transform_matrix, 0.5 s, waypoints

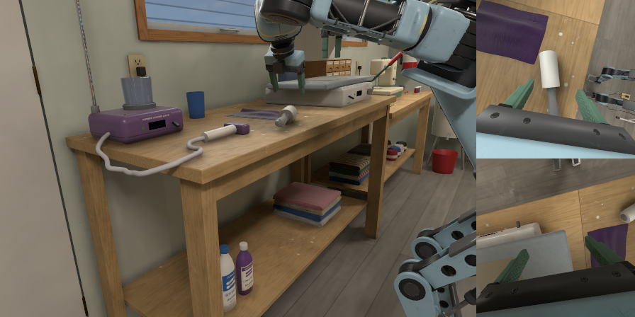R 537 -241 1080, 0 0 -100, 0 100 0, 110. L 518 122 978, 11 -43 -90, -99 -7 -9, 82. Camera -20 1035 1064, 61 -74 -28, -78 -63 -4
right matrix: -1.000 0.000 0.001 0.537 0.000 1.000 0.000 -0.241 -0.001 0.000 -1.000 1.080; gripper: 0.110
left matrix: 0.022 -0.994 0.107 0.518 -0.902 -0.066 -0.427 0.122 0.432 -0.087 -0.898 0.978; gripper: 0.082

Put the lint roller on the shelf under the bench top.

right matrix: -1.000 -0.001 0.001 0.537 -0.001 1.000 0.000 -0.241 -0.001 0.000 -1.000 1.080
left matrix: 0.341 -0.917 0.207 0.529 -0.797 -0.399 -0.454 0.118 0.499 -0.010 -0.867 0.948; gripper: 0.079
